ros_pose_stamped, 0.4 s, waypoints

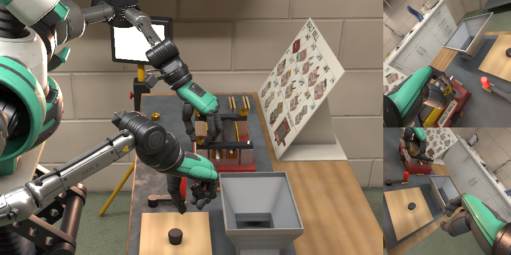R 414 -269 203, 0 0 -100, 82 57 0, 18, tips 15 31 124, 23 63 125, 6 64 125, -10 40 66, -21 39 60. L 451 71 146, 0 -1 -100, -90 44 0, 16, tips 18 -32 124, 24 -63 125, 5 -64 125, -9 -40 58, -21 -40 53. Base. Camera 385 -1153 858, 3 87 -49, 100 -4 0
right_pose: {position: {x: 0.4145, y: -0.2694, z: 0.2029}, orientation: {x: -0.465, y: -0.885, z: 0.000, w: 0.002}}
right_gripper: {position: 0.0178}
right_thumb: {thumb_x: 0.0152, thumb_y: 0.0308, thumb_z: 0.1243}
right_index: {index_x: 0.0234, index_y: 0.0634, index_z: 0.1250}
right_middle: {middle_x: 0.0057, middle_y: 0.0637, middle_z: 0.1250}
right_ring: {ring_x: -0.0101, ring_y: 0.0402, ring_z: 0.0659}
right_little: {little_x: -0.0211, little_y: 0.0388, little_z: 0.0595}
left_pose: {position: {x: 0.4509, y: 0.0713, z: 0.1464}, orientation: {x: 0.531, y: -0.847, z: 0.003, w: 0.003}}
left_gripper: {position: 0.0159}
left_thumb: {thumb_x: 0.0183, thumb_y: -0.0323, thumb_z: 0.1237}
left_index: {index_x: 0.0239, index_y: -0.0626, index_z: 0.1249}
left_middle: {middle_x: 0.0054, middle_y: -0.0638, middle_z: 0.1248}
left_ring: {ring_x: -0.0094, ring_y: -0.0404, ring_z: 0.0578}
left_little: {little_x: -0.0212, little_y: -0.0402, little_z: 0.0527}
base: {forward: 0.0000, left: 0.0000, turn_left: 0.000}

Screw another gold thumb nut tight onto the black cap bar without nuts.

right_pose: {position: {x: 0.4146, y: -0.2697, z: 0.2027}, orientation: {x: -0.466, y: -0.885, z: 0.000, w: 0.002}}
right_gripper: {position: 0.0183}
right_thumb: {thumb_x: 0.0152, thumb_y: 0.0313, thumb_z: 0.1243}
right_ring: {ring_x: -0.0102, ring_y: 0.0402, ring_z: 0.0660}
right_little: {little_x: -0.0216, little_y: 0.0387, little_z: 0.0599}
left_pose: {position: {x: 0.4508, y: 0.0710, z: 0.1473}, orientation: {x: 0.458, y: -0.889, z: 0.009, w: 0.005}}
left_gripper: {position: 0.0008}
left_thumb: {thumb_x: 0.0147, thumb_y: -0.0546, thumb_z: 0.1152}
left_index: {index_x: 0.0222, index_y: -0.0512, index_z: 0.1211}
left_middle: {middle_x: 0.0061, middle_y: -0.0533, middle_z: 0.1209}
left_ring: {ring_x: -0.0100, ring_y: -0.0412, ring_z: 0.0566}
left_little: {little_x: -0.0213, little_y: -0.0416, little_z: 0.0510}
base: {forward: 0.0000, left: -0.0001, turn_left: 0.000}
